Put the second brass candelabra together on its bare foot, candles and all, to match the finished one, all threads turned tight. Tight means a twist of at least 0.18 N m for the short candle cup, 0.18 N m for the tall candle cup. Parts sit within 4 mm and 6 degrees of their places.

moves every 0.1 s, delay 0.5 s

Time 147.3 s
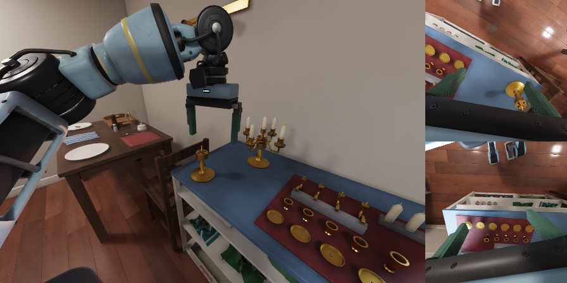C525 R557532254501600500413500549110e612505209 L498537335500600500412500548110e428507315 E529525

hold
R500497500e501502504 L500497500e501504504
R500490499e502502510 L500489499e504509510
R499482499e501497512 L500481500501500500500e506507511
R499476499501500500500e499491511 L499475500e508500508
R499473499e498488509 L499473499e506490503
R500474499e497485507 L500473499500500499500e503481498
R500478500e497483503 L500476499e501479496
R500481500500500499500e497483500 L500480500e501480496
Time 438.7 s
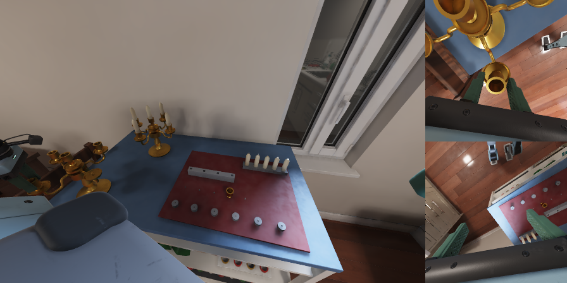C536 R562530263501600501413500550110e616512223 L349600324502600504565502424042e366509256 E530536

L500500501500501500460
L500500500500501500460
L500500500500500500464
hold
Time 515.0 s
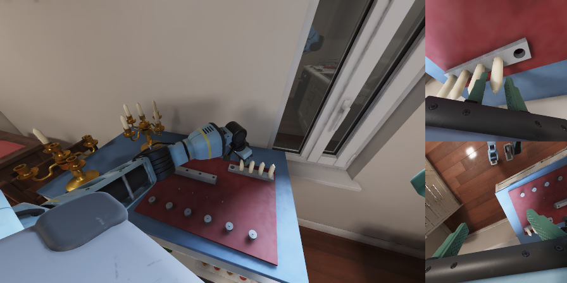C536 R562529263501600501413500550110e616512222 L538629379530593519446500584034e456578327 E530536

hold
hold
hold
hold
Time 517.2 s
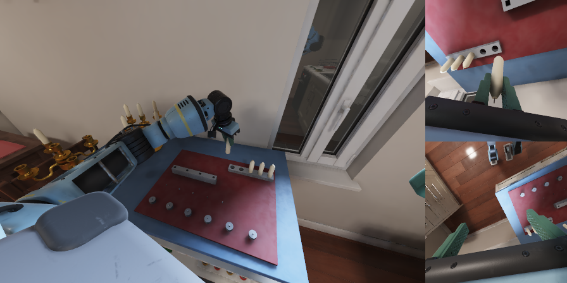C536 R562530263501600501413500550110e616512222 L515598381525595521431502573020e437566332 E530536

L447493503498487502500
L447493504499487502500e466490488
L447493504499487502500e467489487
L447492504499487501500e470490486
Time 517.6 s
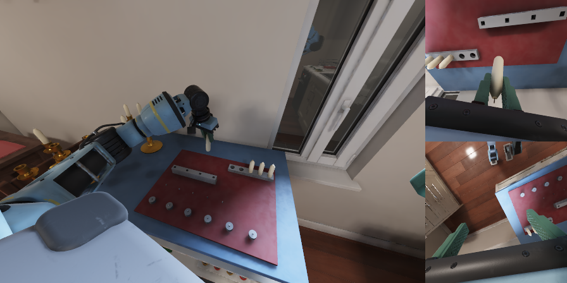C536 R562529263501600501413500550110e616512222 L492595382518596521419502558020e421565330 E530536

L448492503499488501500e472491485
L448492504500488502500e473490484
L447493503500487502500
L447492503500487501500
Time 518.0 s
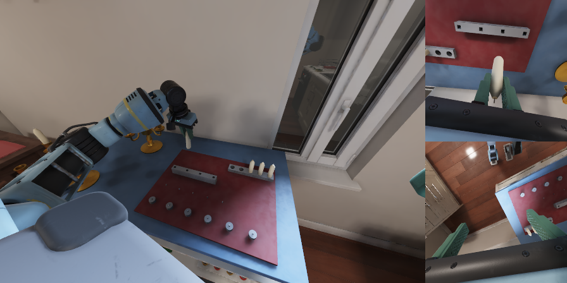C536 R562529263501600501413500550110e616512222 L469592383511597522409501542020e405562326 E530536

L447492504500487501500
L448493504500487502500
L448493504500487502500
L448492504501487502500
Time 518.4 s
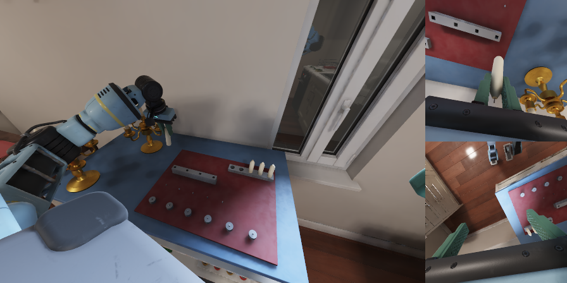C536 R562530263501600501413500550110e616512223 L446588385505597523403500524020e392558319 E530536

L447492503501487502500
L447492503501488501500
L447492504502488501500
L448492504502487502500
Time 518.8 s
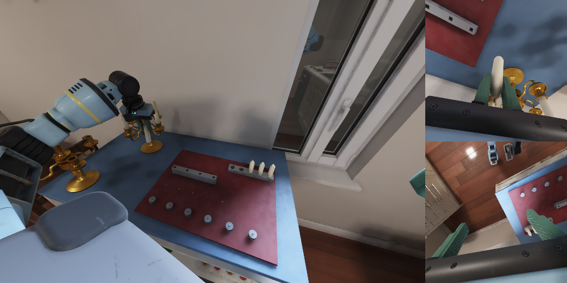C536 R562530263501600501413500550110e616512223 L422585386499597523400498504020e383554312 E530536

L448493504502486502500
L447493504503486501500
L447494504503487501500
L448495503503488502500
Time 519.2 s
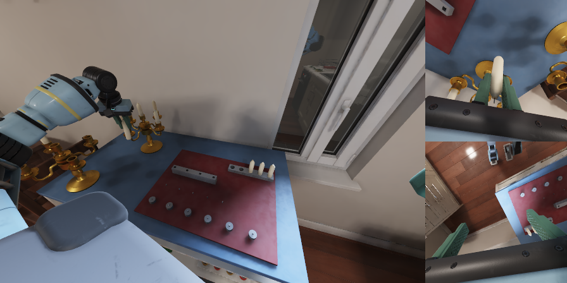C536 R562530263501600501413500550110e616512223 L399582388493597523401496484020e377551306 E530536

L450498504503488502500
L455501504503489501500
L469506503502493501500
L482509502501497501500
